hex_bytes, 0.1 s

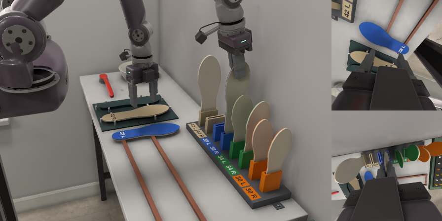R 205 325 868, 23 97 9, 34 0 -94, 9. L -72 463 979, 1 100 0, -82 0 -58, 65. Base. Camera 598, 0 46 89, 100 0 0

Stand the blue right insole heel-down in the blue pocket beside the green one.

7E0800875800800800FFF7FE8047FE8008008004FC800800800
